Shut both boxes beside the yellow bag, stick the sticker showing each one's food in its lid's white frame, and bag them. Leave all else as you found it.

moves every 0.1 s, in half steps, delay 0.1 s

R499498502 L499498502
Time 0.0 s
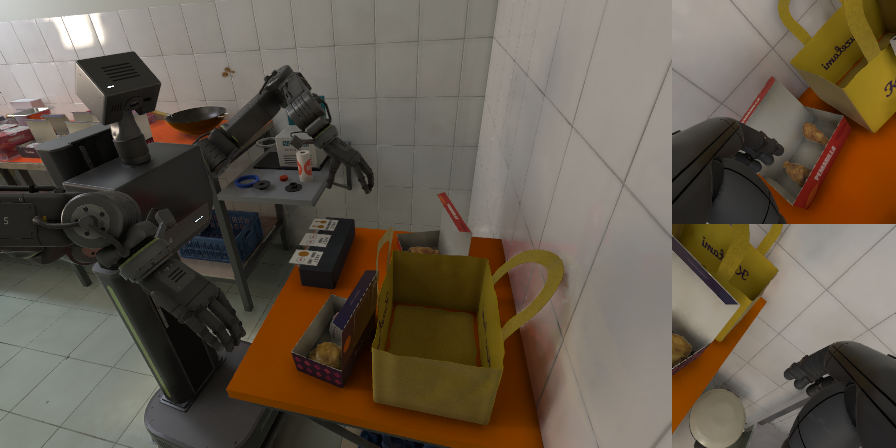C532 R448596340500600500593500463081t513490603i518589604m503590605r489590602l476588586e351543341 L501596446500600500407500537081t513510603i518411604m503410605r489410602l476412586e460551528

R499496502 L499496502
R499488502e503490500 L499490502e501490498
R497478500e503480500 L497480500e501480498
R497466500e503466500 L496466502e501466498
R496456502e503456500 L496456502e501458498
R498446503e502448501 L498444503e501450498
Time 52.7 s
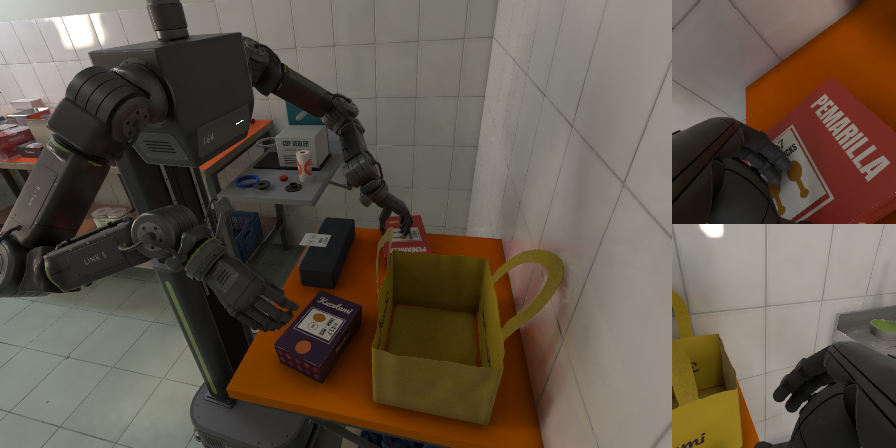C532 R474596351557578526551492414034t513516604i518562605m503562605r489563603l477565592e364583366 L530637454492600500400492497042t513487605i517429605m504436605r490436602l477434592e498573527

L495510504t500495499i500504500m500499500l500501500
Li500505500m500500499
Lt500497499m500501500
Lt500498500i500505500m500501500
L494504501m500501500
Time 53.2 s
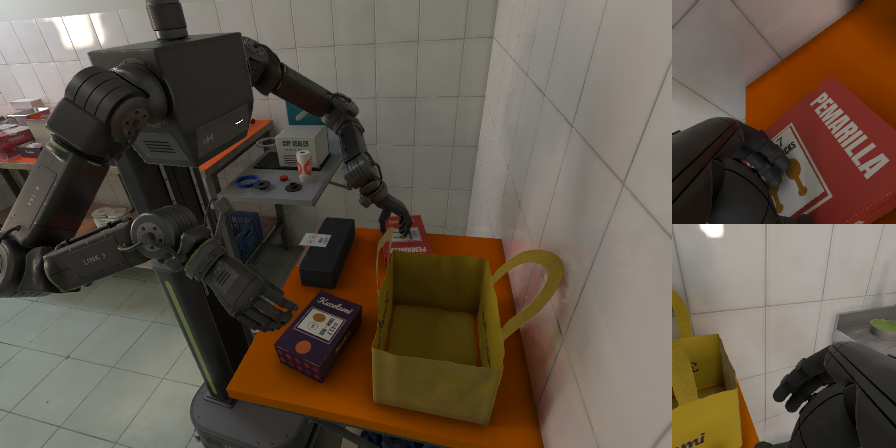C532 R474596351557578526551492414034t513516604i518562605m503562605r489563603l477565592e364583366 L530637454493600499400493497036t513481604i518429605m503436605r490437602l477435592e498573527

L494492501500500503500i500505500
L489482505500502503500i500505500m500501500
L475482511500508500500t500501500i500504500r500499500l500499500e502486518
L467492515500512500500t499503500i500503500r499500500l500500499
L469514512500512500500i500504500l500500499
L483524507l500501500
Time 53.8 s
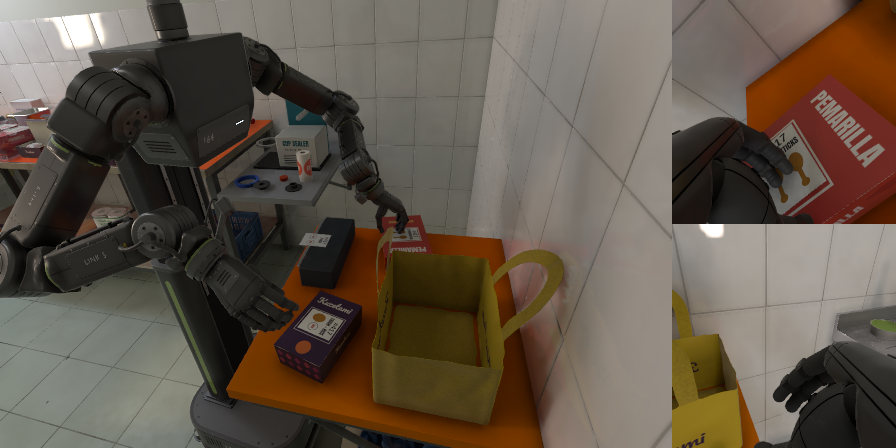C532 R474596351557578526551492414034t513516604i518562605m503562605r489563603l477565592e364583366 L526635456492600500400492501034t513483604i518435605m503437605r489437602l477435591e498572531

Ll500500501
L497510500
hold
Lm500500501
Li500499501
Rt500498500i500503500m500503500r500502500l500502500
R498504506508504503500t500493500i500508500m500508500r500508500l500507500 L497496500
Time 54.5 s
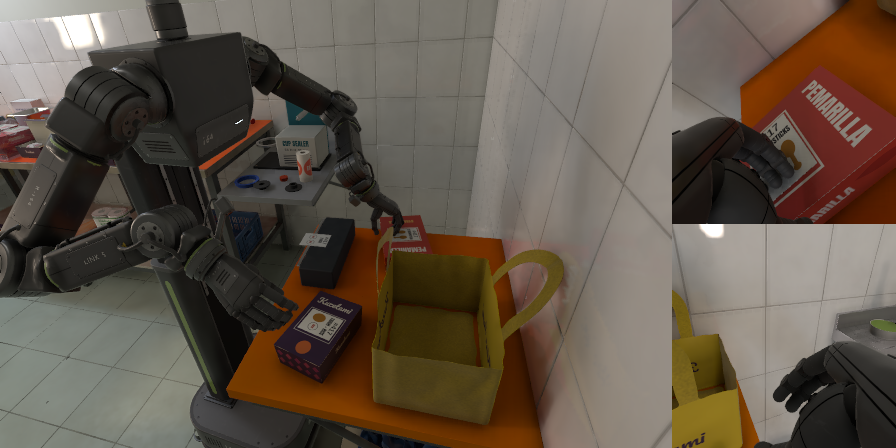C532 R474596351557578526551492414034t513516604i518562605m503562605r489563603l477565592e364583366 L525637456493600500400493503033t512484604i518438605m503438605r489437602l477435592e498572531

R499512512518508506500t500487501i500513500m500513501r500512500l500512499 L497480500t500502500i500497501m500497501r501498500l500498500
R500518517527512507500t500484500i500516500m500516500r501515500l500514497 L487470483493492510500t500508500i500490500m501491500r501492500l500492500e515484493
R499520519531514508500t500483500i500515500m500517500r501516499l500513495 L474462461484484516500t500513501i500487500m500486500r500487500l500488499e527474480
R496520519531514508500t500486498i500510499m500514499r500514499l500509496 L460466442478478521500t500517500i500485499m500484499r500485500l500486497e532476466
R496522519532514511500i500507499m500508500l500506497 L457468432474474523500t500517500i500486500m500484500r500483500l500488495e528484461
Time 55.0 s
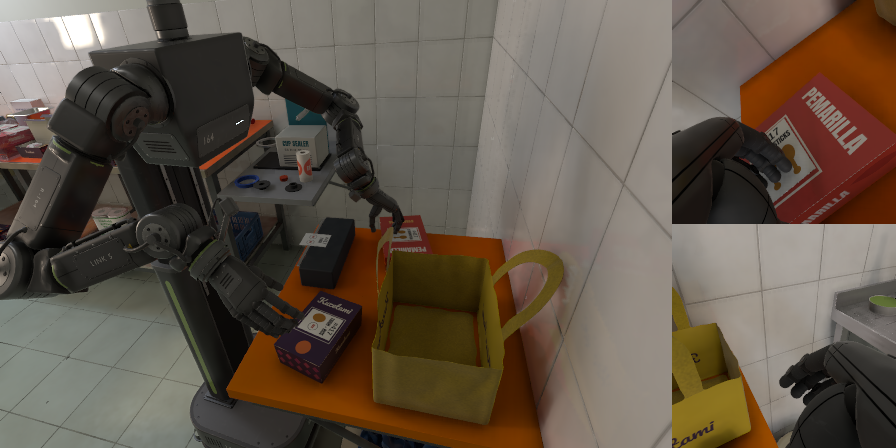C532 R474598354556576533546504411071t513498605i518582606m503581605r490581603l477582589e366585367 L523634454488599496401488500050t512491605i518428606m504429606r490429602l476427592e499570530

R497522518530512509500t500496499r500504500 L455474428472474525500t501514498m500487499r500489500l500490495e525488459
R499522519530512509500i500503499m500501500 L455476428472474525500i500493499m500492500r500493499e526484457
R499522519530512509500e511504495 L455478428472474525500t500503499r500496499e526480454
R498522520532514511500e507492483 L457480430474474526500e520486455
R496522519532514511500e501482471 L457482430474474526500e510502458
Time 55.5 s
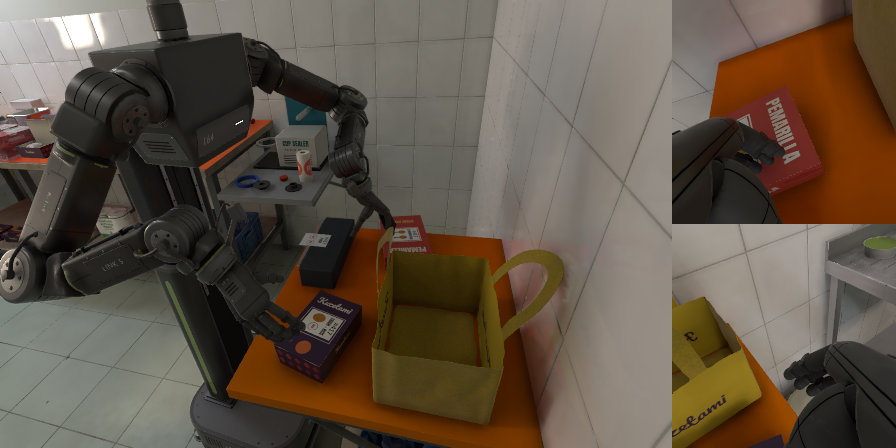C532 R474603358555571544536528411081t513489603i518589604m503589605r490590602l477588586e369588369 L513628438475593474406470486081t513510603i518412605m503410605r490412602l477414587e505567521

R496522519531514508500e501480468 L455484428472474525500e499518460
R497522518531514508500e500478466 L455484426472474525500e492528463
R497522518530514509500e502478467 L454484427472474525500e487532463
R496522519530514509500e503476468 L455484428472474525500e485532462
R498522520532512511500e504478471 L455486428472474525500e482534463
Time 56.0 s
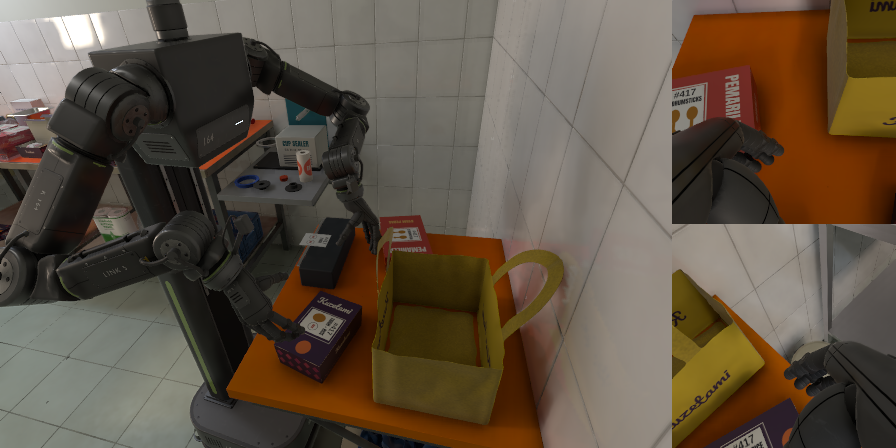C532 R473608362556562555523552418081t513489603i518589604m503589605r490590602l477588586e369583361 L503624420465579449418448475081t512510603i518411604m503410605r490410602l477414587e505571511

R498522520532512511500e505488479 L457484427471474523500e481534462
R498522520530512509500e507498493 L455484428472474525500
R498522520530514509500e506500495 L455482428472474525500
R498522520531514508500e504494488 L454484430472474525500
R498522520531514508500e505494489 L454482427471472523500
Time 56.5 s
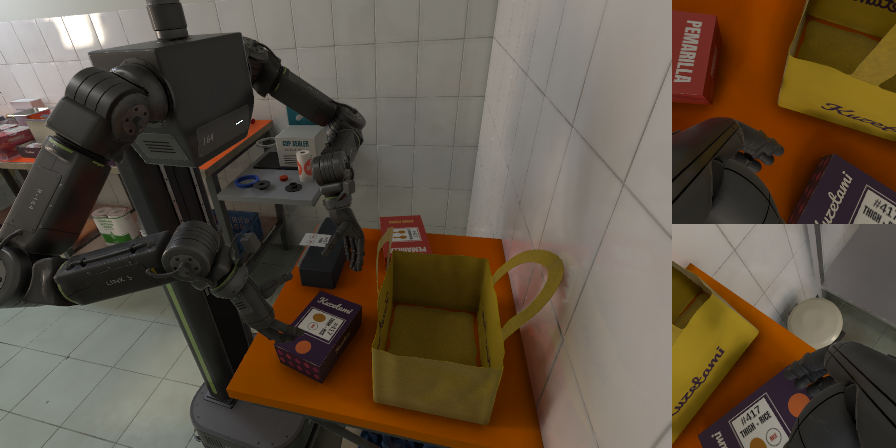C532 R473613366557552563511571431081t513489603i518589604m503589605r490590602l477588586e370582359 L494620403464560428435429473081t512510603i518411604m503410605r490410602l477414587e500578502

R496522519530514509500 L455482428474474523500
R497514515523510506500 L466484448480480518500
L480490473
hold
hold
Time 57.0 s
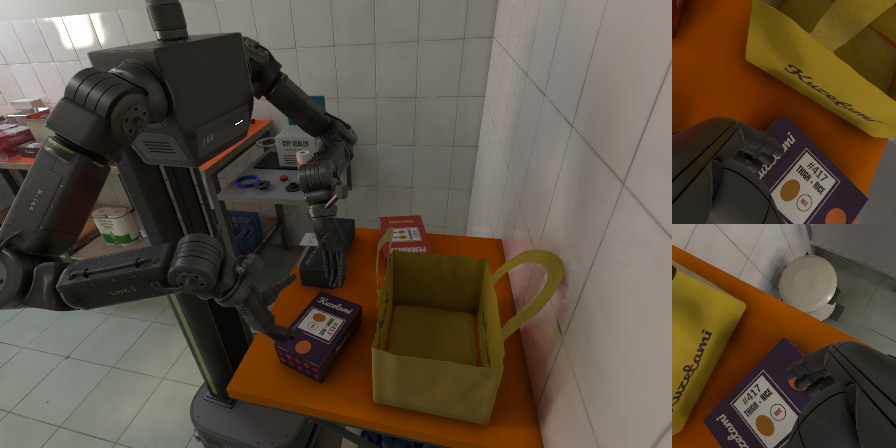C532 R473616369560544567503582443081t513489603i518589604m503589605r490590602l477588586e370582359 L487617391469544416449418476081t512510603i518411604m503410605r490410602l477414587e495584497

hold
R499500502
hold
hold
hold
hold
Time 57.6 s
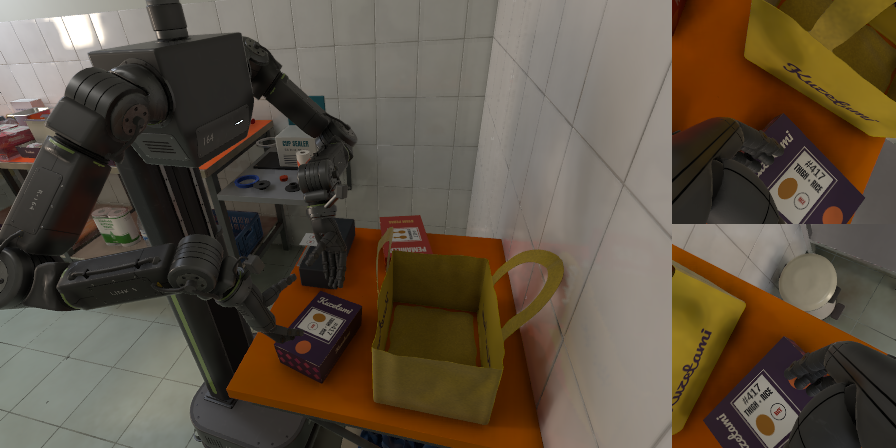C532 R473616369560544567503582443081t513489603i518589604m503589605r490590602l477588586e370582359 L487616391469544416449418476081t512510603i518411604m503410605r490410602l477414587e495584497

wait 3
Lt501500500i500499500
Lt519490502i501493497m500496499r500499500
Lt543464496i502482490m500488497r499492498l498496498
Lt548439480i504475483m500476492r498482492l495492494
Lt525426464i504478483m500469484r497480489l492486489
Lt494437464i503484485m500479487r497479485l492488488
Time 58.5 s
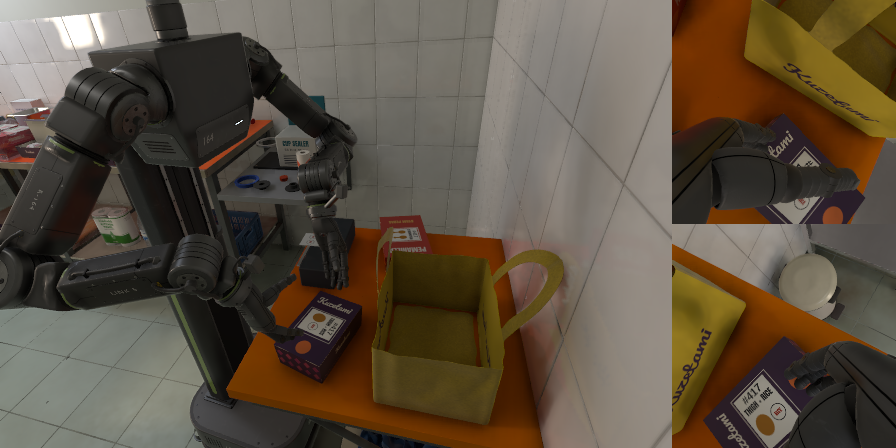C532 R473616369560544567503582443081t513489603i518589604m503589605r490590602l477588586e370582359 L487616391469544416449418476053t566452586i521389592m503385597r488393595l472406582e495584497

Lt483462477r498487489l495492492
Lt485482489m500494495r499493493
Lr499497496l499498497
Lt495498500m500497497l499498498
Lt497499500l500501500
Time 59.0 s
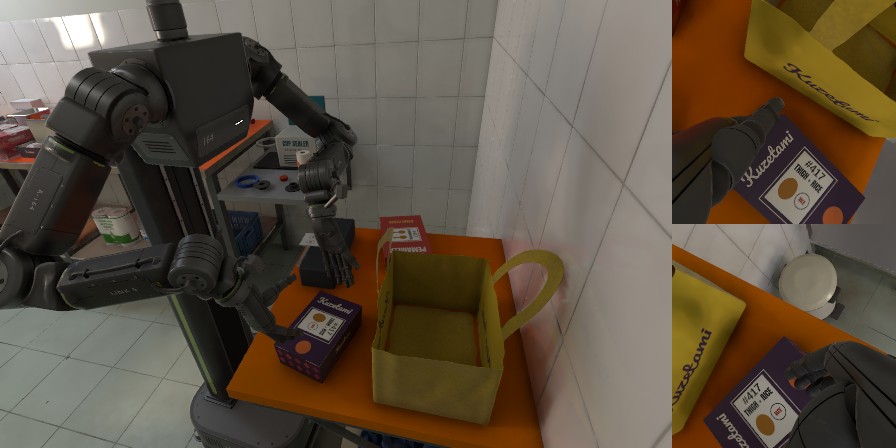C532 R473616369560544567503582443081t513489603i518589604m503589605r490590602l477588586e370582359 L487616391469544416449418476024t548413562i522382585m503371586r485379582l467399575e495584497

Lm500498498l499498497
Lm500498498
Lm500498498
hold
Ri500499501
Rt514509502i500505498m500503500r500501500
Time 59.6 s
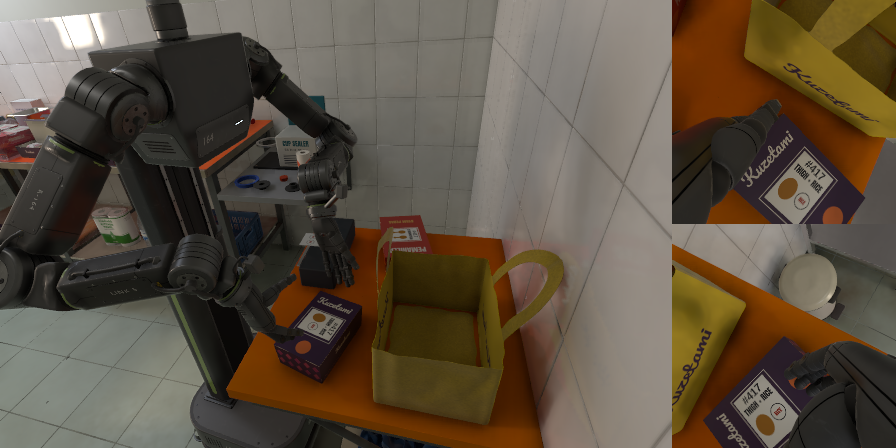C532 R473616369560544567503582443081t513489603i518589604m503589605r490590602l477588586e370582359 L487616391469544416449418476024t546413562i522382585m503370584r485379582l467399574e495584497

Rt538531498i502516492m500512498r499506498l499502499
Rt549556484i503524485m500523493r498517492l496505497
Rt532571467i504527479m501531485r497519490l493511492
Rt498568462i503516486m501522487r497520486l492511490
Rt484543474l494511488
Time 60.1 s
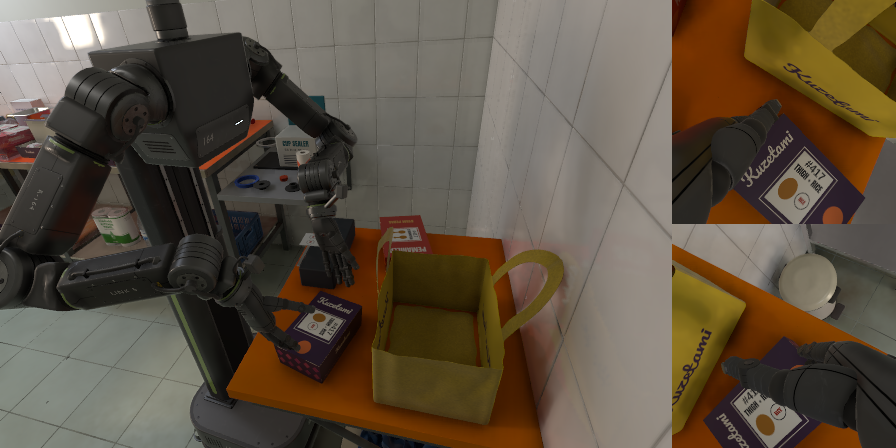C532 R473616369560544567503582443042t565566575i522618585m504622592r487611591l470597579e370582359 L487616391469544416449418476024t546413562i522382585m503370584r485379582l467399574e495584497

Rt484520488i500502497m500507493r499508493l496506493
Rt491507496m500505495r499505495l498504495
R499504504t495504498r499504496 L498506503
R500538503i500500499 L498538503
R502572504499500502500t498501501r500501499 L496572502
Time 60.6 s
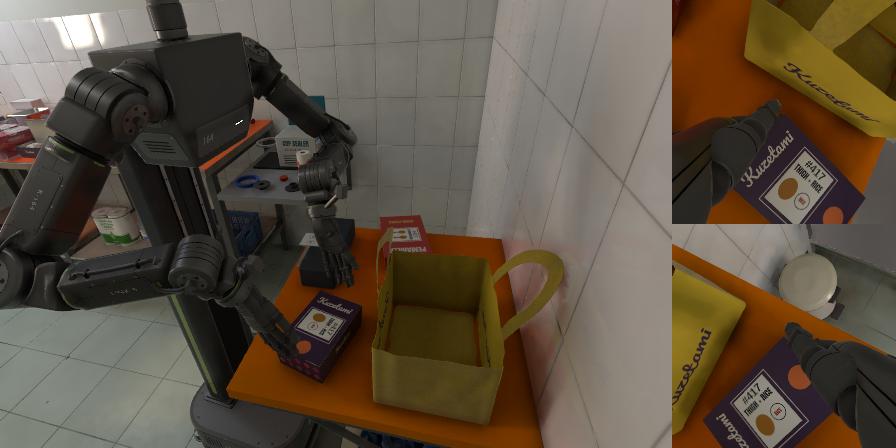C532 R473618369560543567503582444023t548587562i522618585m504629586r485621582l467601574e370583359 L487618391469544416449418476024t546413562i522382585m503370584r485379582l467399574e494584497

R503586507t499500501i500500499 L494586498e456538500
R505576511i501504496 L494576495e457536494
R507548517t498501500 L488548486
R511522525500500500500 L484522481
R511506525t499500500 L485506479
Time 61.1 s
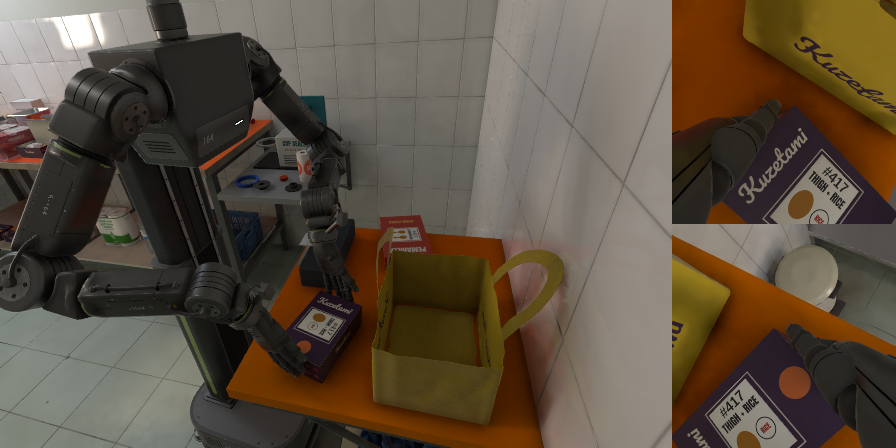C532 R474632371560544567503582443024t546588563i522619583m504629586r485622582l467602574e372587363 L485632389469544416449417476024t546413562i522382585m503370584r485379582l467399574e488590496

R509498521t499500500i500500499 L487498483
R505490514t501500500i500500499l500501498 L493490490
R505480511 L495480494i500499498l500498498
R503456510i500497503l500500499 L495454496l500499498
R501430508i500499500l500500499 L494430498e520484497
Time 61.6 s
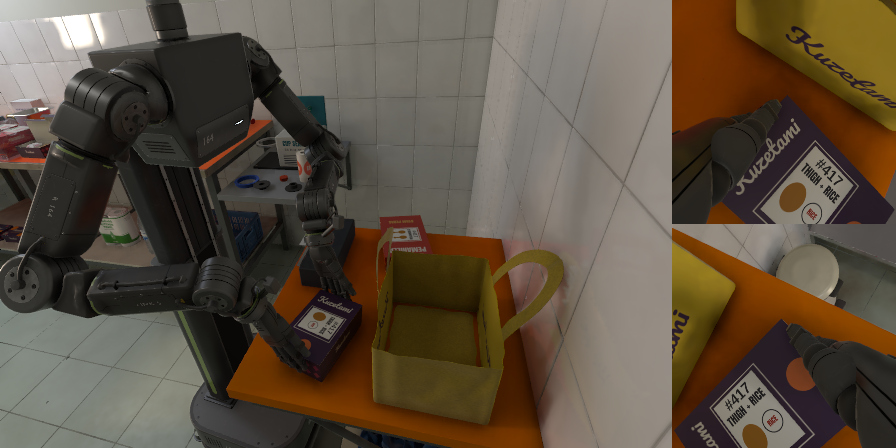C532 R476630373560545567502582443025t546587563i522621581m504629585r485622581l467603572e373588364 L484630387470545416448418475026t546413562i522379581m503370584r485378581l467396571e487590493

R500404507i500497503l500501498e503468455 L494404498i501500499l500500499e530474492
R500396507i500499500l499501498e506446430 L494396498i501501500r500500501l500500499e540464489
R503422507i500497502e507450436 L495420496i501500499l500500499e531470491
R503456507i500499499l499500498 L495454496i501501500l500500498
Ri500496502l500500498 Li501501499l500500498
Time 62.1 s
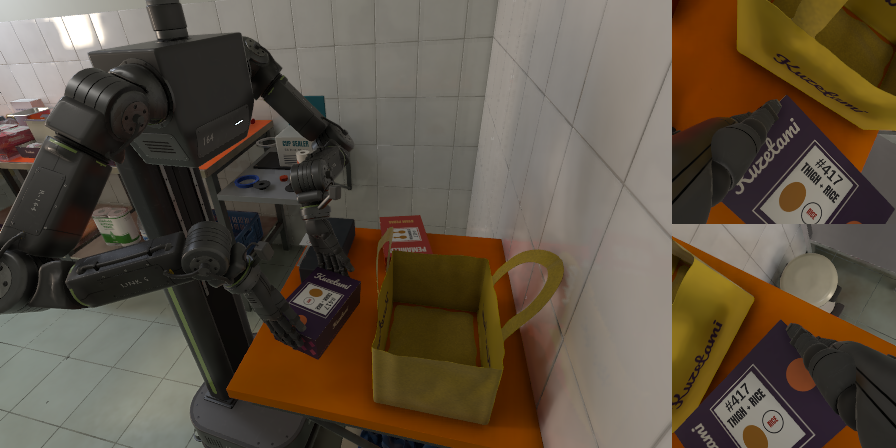C532 R476613373560545566502582443025t546587563i522621581m504629585r485622581l466603572e374580354 L484613387470545416448418475026t546413562i522378580m503370584r485378582l467396571e493585491

Ri501499499l500500497 Li501501499r500499499l500500498
Ri501498499 Li501500498r500500499l499500498
Ri501497501m500499500l500499499 Li501500498l499500497
R505474514501498498500i500497501m500499501r500498502e511486481 L500474507497500500500i501499496r500501501l499499496
R513434527501496498500i500499501m500498502r500498503e530456445 L508434523497496500500i501499496
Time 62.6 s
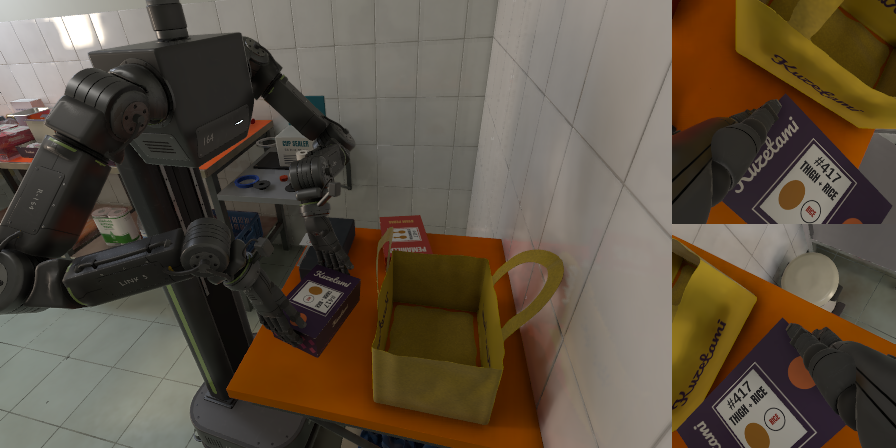C532 R476613374560545567502582443025t546587563i523621578m504630584r485623580l466603569e374580354 L484613387469545416449418475027t546413562i523377579m503369584r485377580l466396570e493585491

R524394539501492498500i500499502e555428414 L518394537497494500500i501501499l500500497e543456519
R529374545500492500500m500498503l500500501e575412403 L524374545497494500500i500501502m501501501r501503503l500501500e569424520
R533370546500490500500i500499503r501497503l500500502e588414415 L527368544498494499500i499502505m501502502l500501503e584392521
R538370542502492501500m500497504l500500503e595426433 L531368542498494499500r501504504l501501504e585370522
R544370539503490500500i500498503m500498502l500499503e604442452 L536368538499492502500i499503505m501503504r501502503e571372521
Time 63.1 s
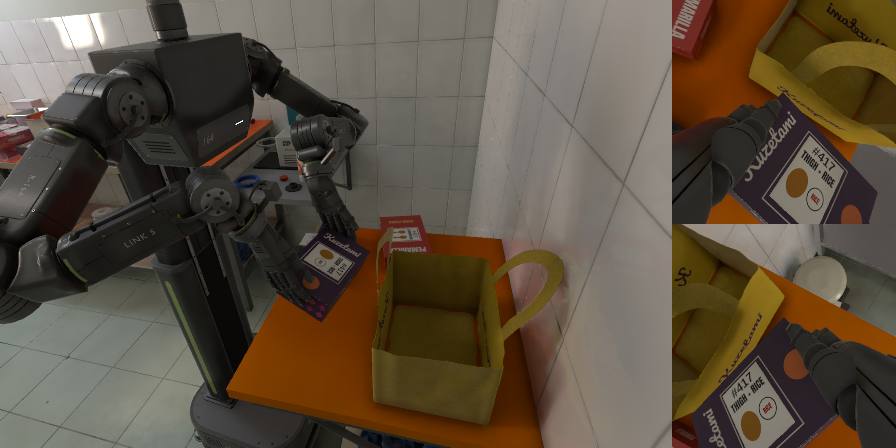C532 R483588382556545569505582443026t546587563i523622579m503630584r485622581l466604570e389564336 L489588395474545414449418473027t546413562i523377578m503369583r485377580l466396569e507568495

R549370535e611454466 L543368536499494502500i499502503m501504504r501503503e554384524
R557374531502490497500i500498503m500498502l500500501e616448473 L549370531499494502500i499503504m501504504r501503504l500501502e541392525
R567376526502490497500i500498504m500497503e618428476 L557372524497494500500m501504504r501503504l500501502e533388526
R579382520502490497500e612412482 L567380516497494500500r501503504l500501502e527376527
R591388511501490498500i499497504m500497504e607408491 L579388507497494500500l500501502e520368527
